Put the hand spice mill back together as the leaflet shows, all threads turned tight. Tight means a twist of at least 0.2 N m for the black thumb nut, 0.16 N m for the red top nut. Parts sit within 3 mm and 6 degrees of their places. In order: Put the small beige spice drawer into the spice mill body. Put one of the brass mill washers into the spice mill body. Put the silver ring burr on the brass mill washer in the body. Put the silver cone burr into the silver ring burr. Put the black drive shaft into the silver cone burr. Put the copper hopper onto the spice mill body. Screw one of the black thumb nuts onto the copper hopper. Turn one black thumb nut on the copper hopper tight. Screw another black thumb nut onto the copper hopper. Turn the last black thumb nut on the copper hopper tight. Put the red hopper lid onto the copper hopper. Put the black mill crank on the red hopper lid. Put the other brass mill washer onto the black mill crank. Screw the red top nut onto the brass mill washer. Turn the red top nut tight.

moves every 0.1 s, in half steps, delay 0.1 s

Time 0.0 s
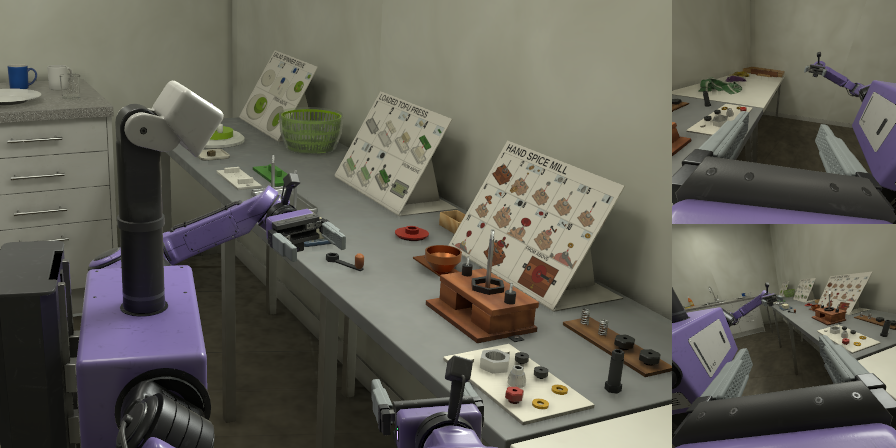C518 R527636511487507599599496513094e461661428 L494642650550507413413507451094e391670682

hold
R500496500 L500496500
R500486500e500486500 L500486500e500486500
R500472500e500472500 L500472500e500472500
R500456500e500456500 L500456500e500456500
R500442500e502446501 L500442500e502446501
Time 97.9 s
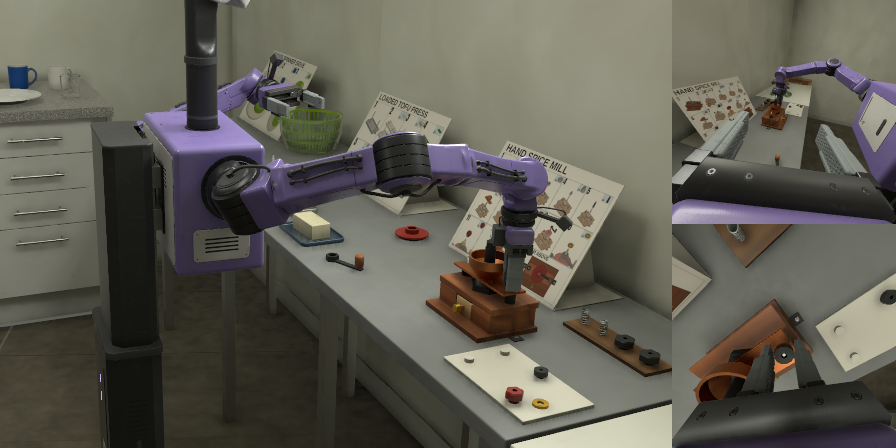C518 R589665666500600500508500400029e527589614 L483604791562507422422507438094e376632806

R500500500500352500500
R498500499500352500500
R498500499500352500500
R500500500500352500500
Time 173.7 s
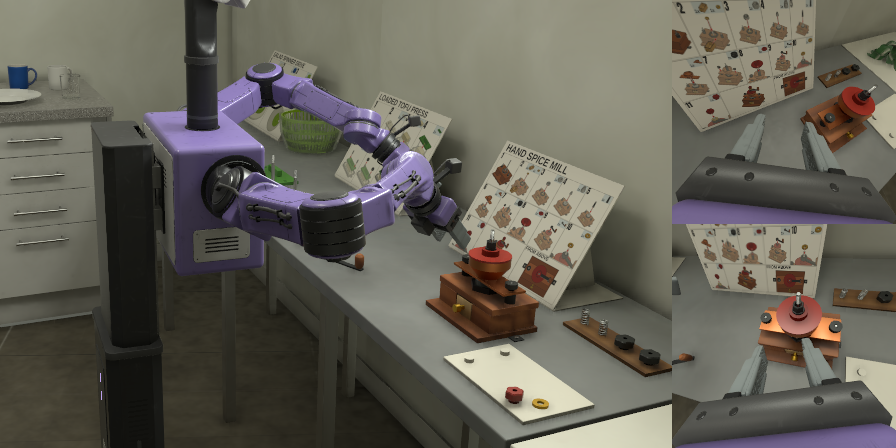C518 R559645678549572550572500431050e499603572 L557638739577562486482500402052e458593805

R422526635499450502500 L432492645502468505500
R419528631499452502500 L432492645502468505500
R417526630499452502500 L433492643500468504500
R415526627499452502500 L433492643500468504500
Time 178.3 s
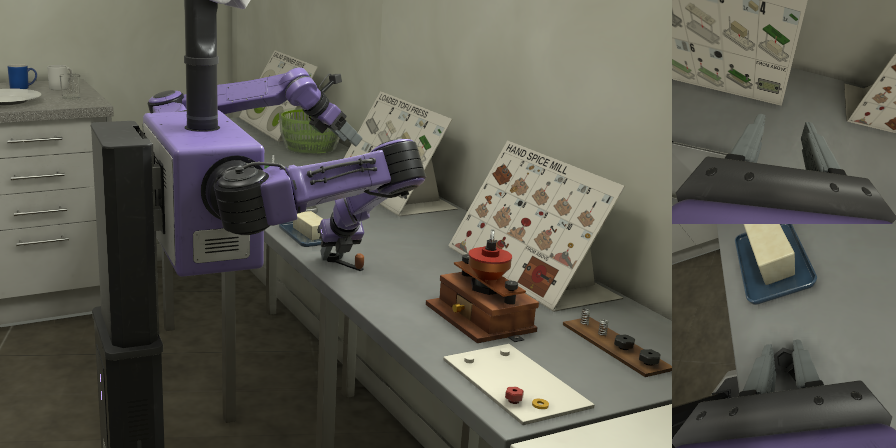C518 R501687763481577561595500530027e529603658 L513632829565567535548500412052e396614818

R515430485500502500500
R533422468500504500500
R552422448499508502500
R573426430499510502500
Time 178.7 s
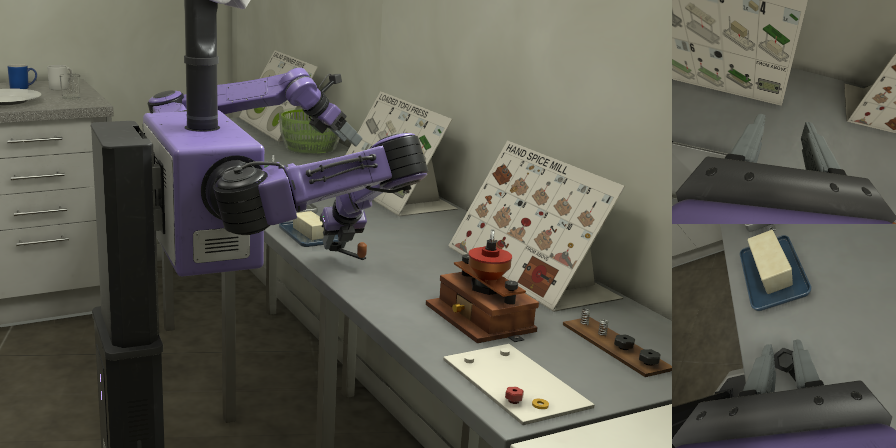C518 R503678761482577562596500529027e529599654 L513632830565567535548500412052e396614818

R586428419500512500500e509472389
R592430411500512500500e503476384
R593430409500512500500
R593432409499512502500
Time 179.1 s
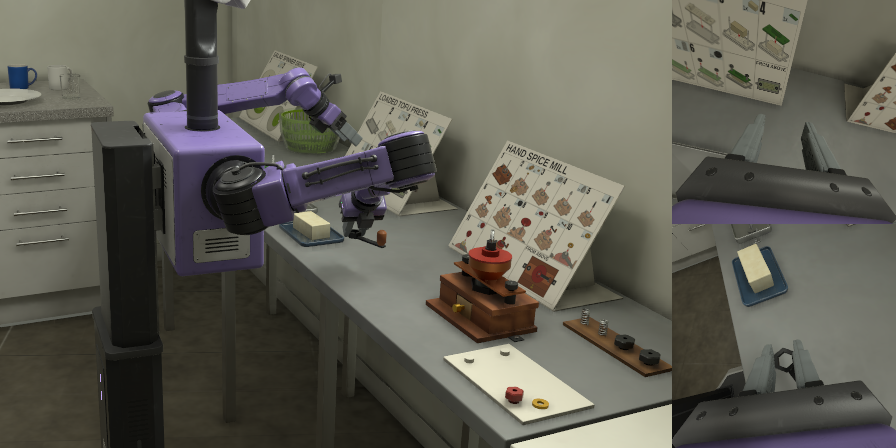C518 R515667750485576563597500523027e531594637 L513632829565567535548500412052e396614818

R595430410499512502500
R595430410500514500500
R596430408500514500500
R596432408498514499500
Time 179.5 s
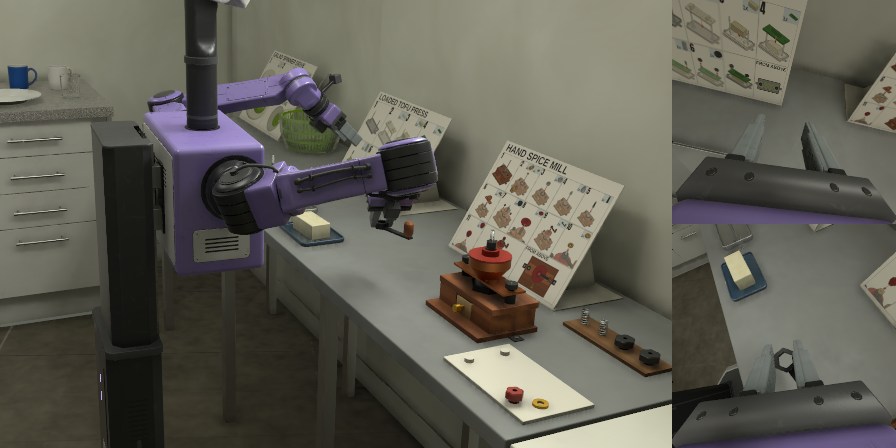C518 R530656736489576564599500516027e530593619 L513632829565567535548500412052e396614818

R596432408498514499500
R596434408497514501500
R599436408500514500500
R600438406500514500500
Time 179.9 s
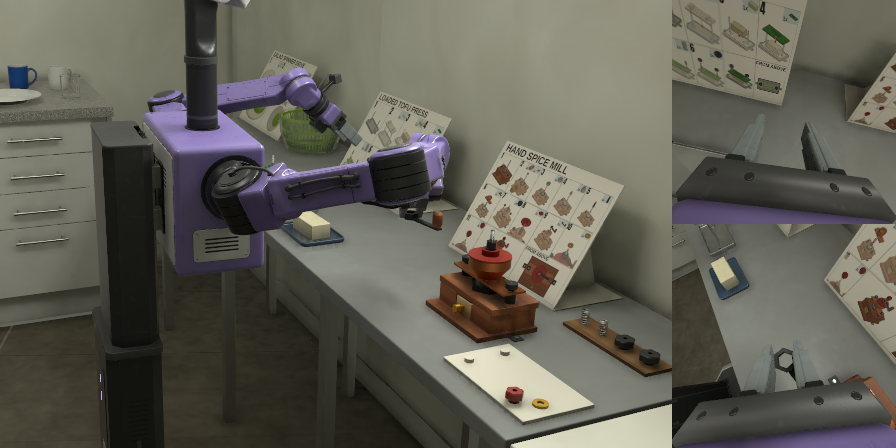C518 R545645721495576564600500508027e525593606 L513632829565567535548500412052e396614818

R601440404500514500500
R601446404499514502500
R602452402497514501500
R603462403498514499500
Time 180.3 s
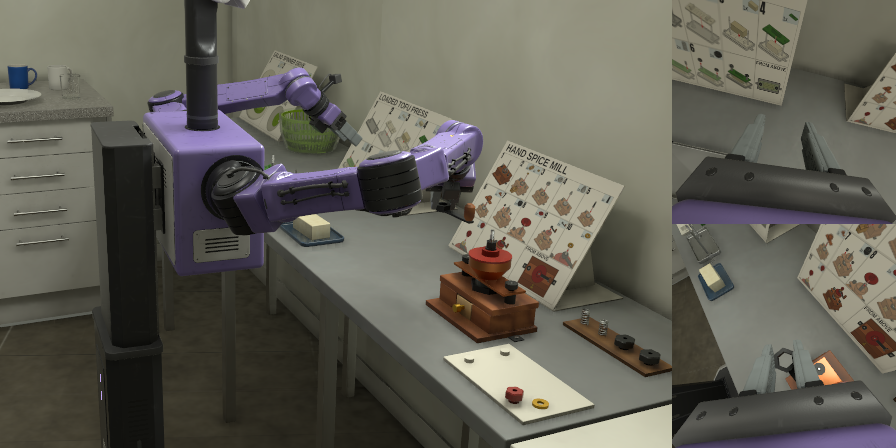C518 R560635707499576565600500501027e521593597 L513632829565567535548500412052e396614818

R600474406498514499500
R587496417500512500500
R567516434500510500500
R544542455
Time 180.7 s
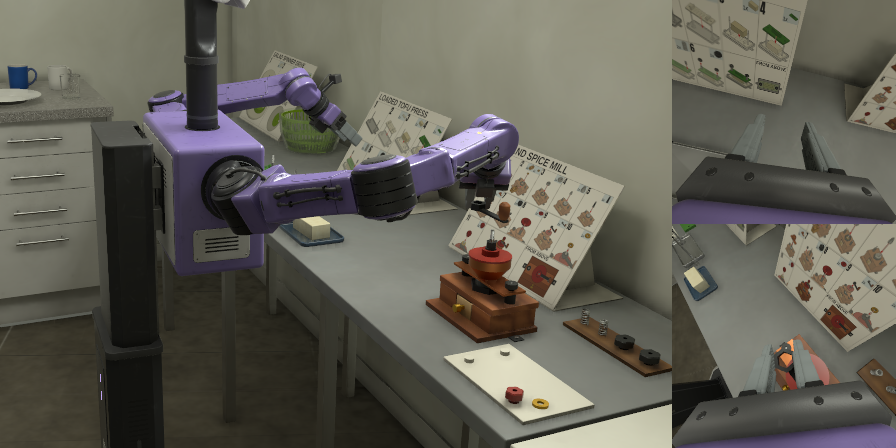C518 R577631691504576564600501493027e519595593 L513632829565567535548500412052e396614818

R527558476
R512562490498502499500
R504556497
R501542498
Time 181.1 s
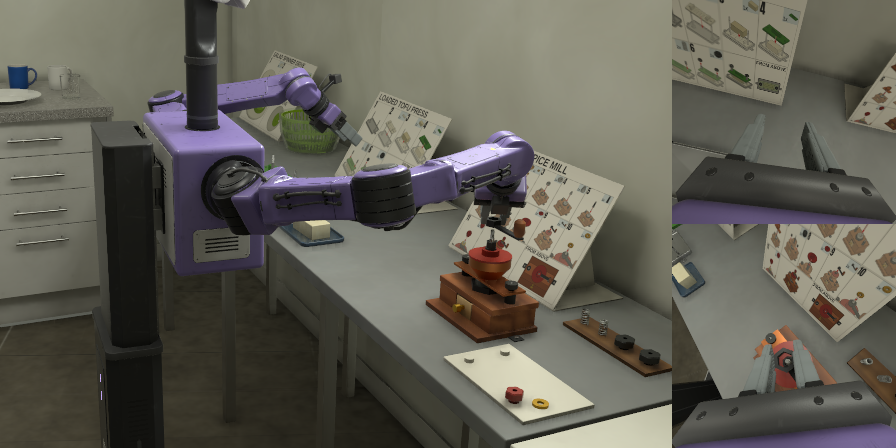C518 R581638687505576564600500491027e519597592 L513632829565567535548500412052e396614818

R498528499
R498516499
hold
hold
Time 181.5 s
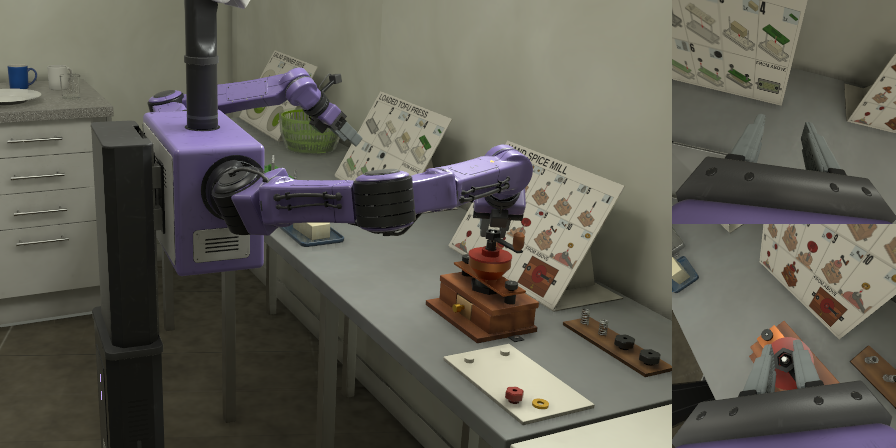C518 R581644687506577564600500491027e519599592 L513632829565567535548500412052e396614818

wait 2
R500502500
R500506500499500502500
R500512500498498504500
R500514500
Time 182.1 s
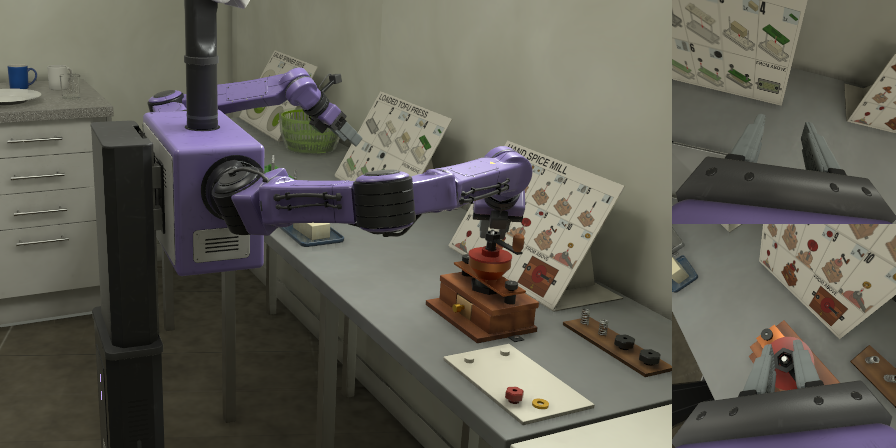C518 R581644687506577564600500491027e519599592 L513632829565567535548500412052e396614818

R500516500
R500516500
R500516500
R500514500
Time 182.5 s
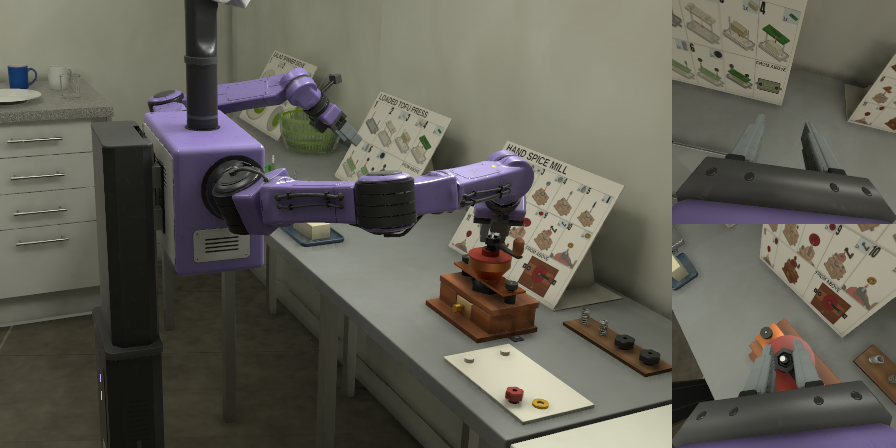C518 R581647687504577563600502492027e520600592 L513632829565567535548500412052e396614818

R500512500
hold
hold
hold
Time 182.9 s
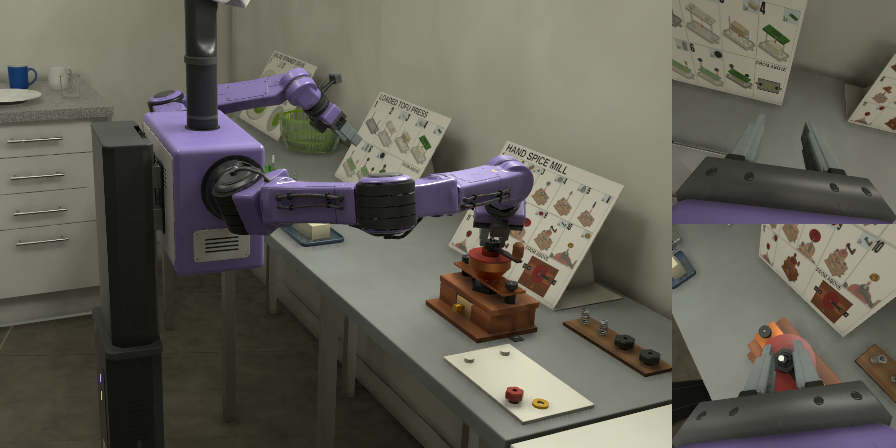C518 R581649687504577563600502492027e520600592 L513632829565567535548500412052e396614818

R500502500500500500517
hold
R500500500
hold
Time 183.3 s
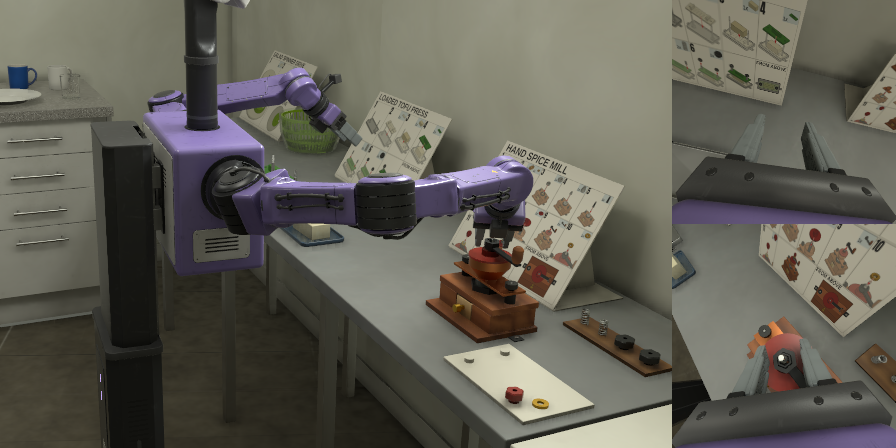C518 R581649687504577563600502492044e520601592 L513632829565567535548500412052e396614818

R498494499
R500482500
R499468497500502500500
R498452492500506500500
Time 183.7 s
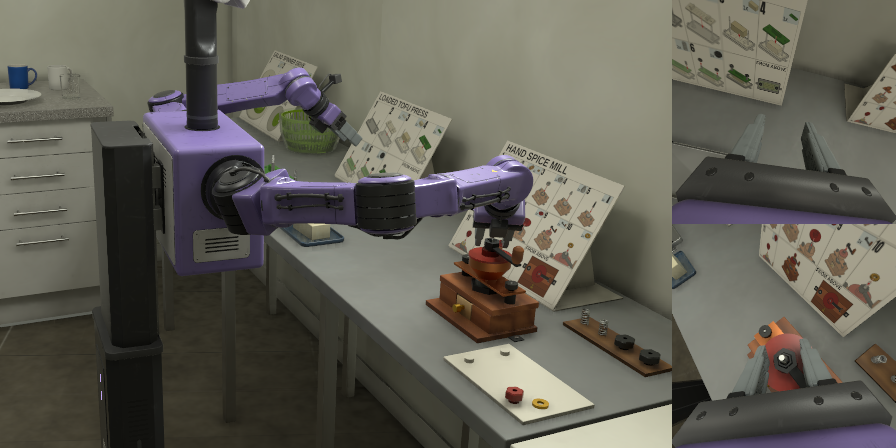C518 R581648687504577563600502492044e520600592 L513632829565567535548500412052e396614818

R491454479500512500500
R482470461502522501500
R474494439503534499500
R466516414505548498500
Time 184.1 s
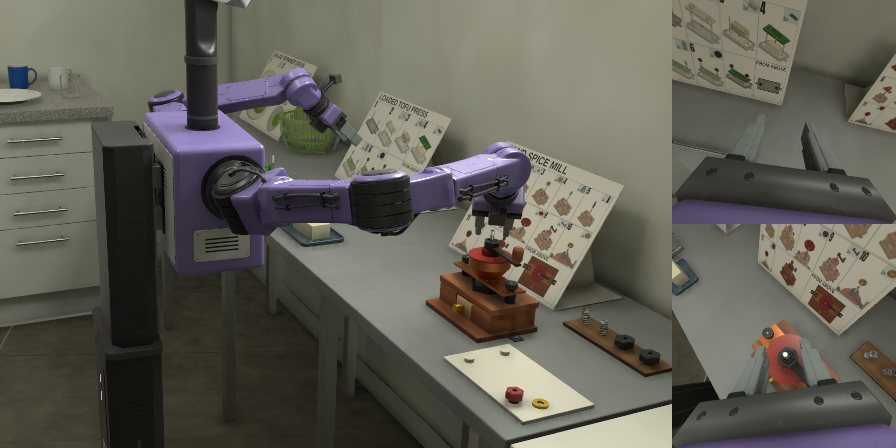C518 R580642684508577563599501486044e517599589 L513632830565567535548500412052e396614818

R467528392505562498500
R473536372506574497500
R485540361506580497500
R501542353507584495500
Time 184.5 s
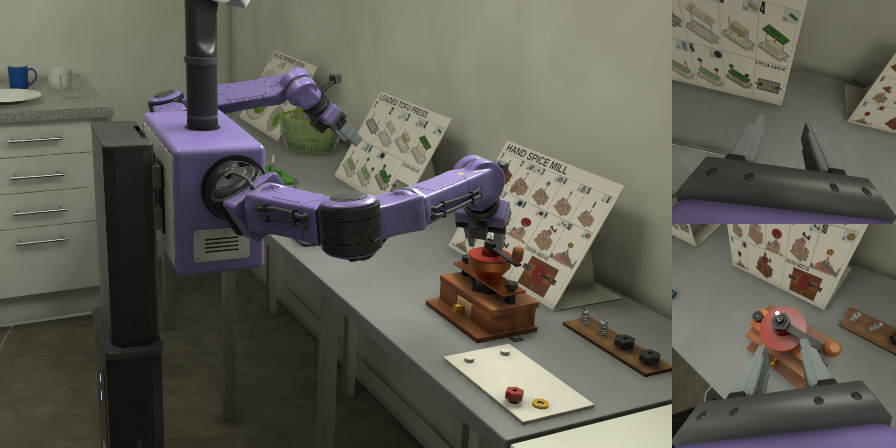C518 R576645669527575560591501458044e503606575 L513632829565567535548500412052e396614818

R515544347506586494500
R524544343506588494500
R531544340503588495500
R533544339501588494500
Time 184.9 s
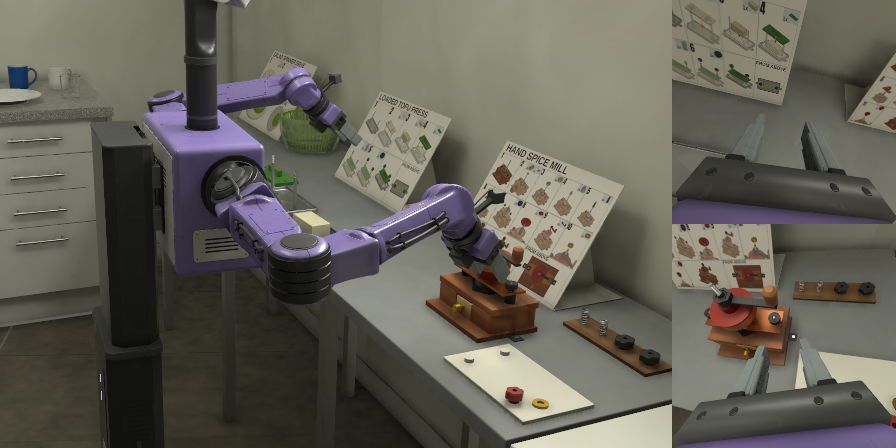C518 R577651646554572544563501422044e485620565 L513632829565567535548500412052e396614818

R534544337499588493500
R533546336499588493500
R531544340499586493500
R527542347498582492500
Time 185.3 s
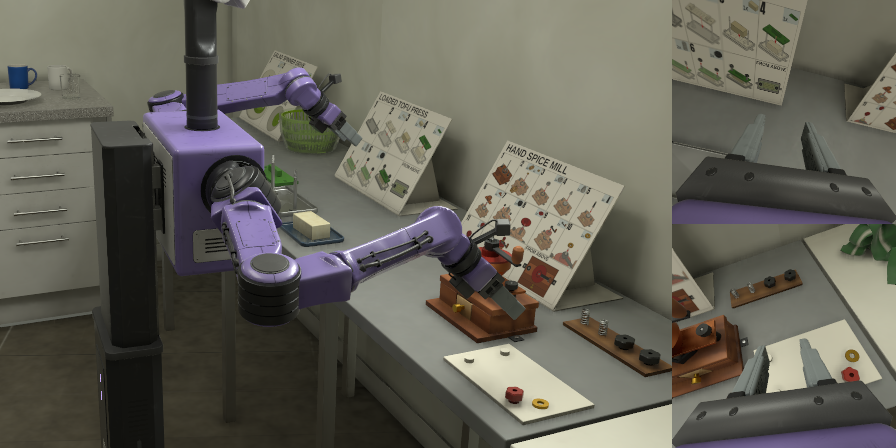C518 R582658621570569516521501402044e475626563 L513632829565567535548500412052e396614818

R525540364497572494500
R523544388496558495500
R523546415497544496500
R521550443496528498500
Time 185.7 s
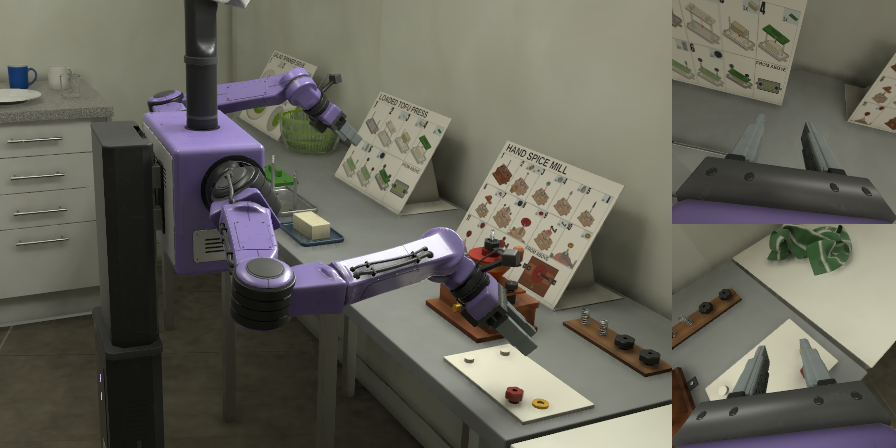C518 R586664599573567486481501402044e474628563 L513632829565567535548500412052e396614818

R519546465
R514536482
R509524491
hold
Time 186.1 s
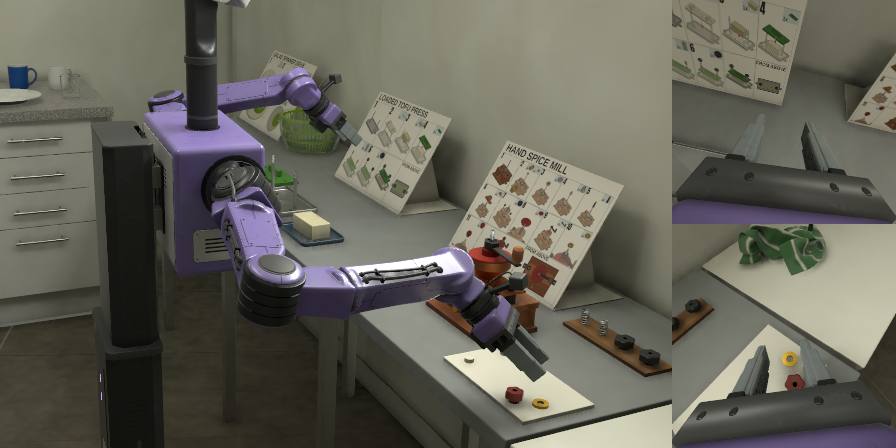C518 R589672592572566477469500405044e477626563 L513632829565567535548500412052e396614818

hold
hold
R503510499
R506520497
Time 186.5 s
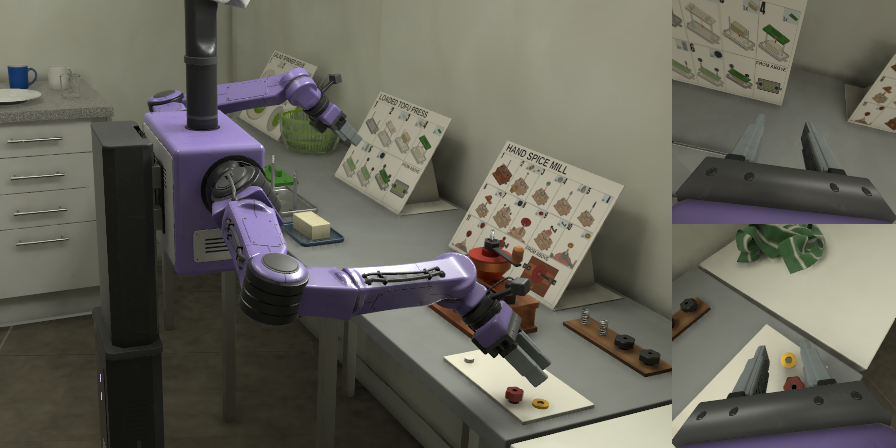C518 R590673591572566476469500405044e478626564 L513632829565567535548500412052e396614818

R512538495
R514550494
R512554495
R507548495
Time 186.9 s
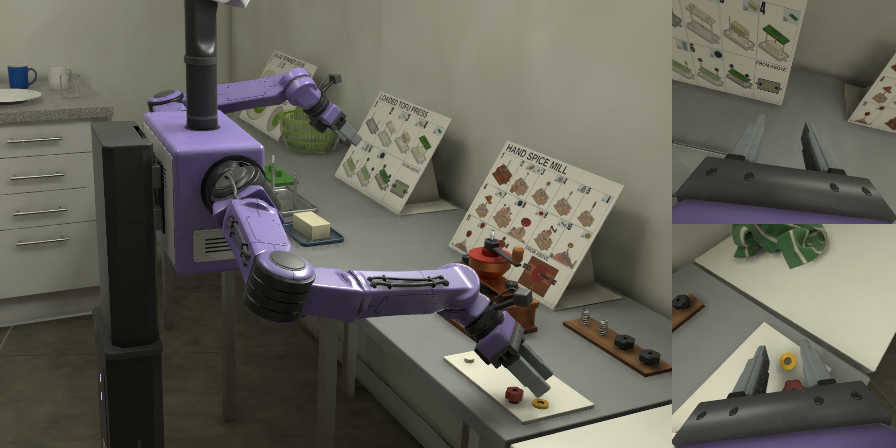C518 R591679591572566476469500405044e480625564 L513632829565567535548500412052e396614818

R503536499
R501524498
hold
R500506500
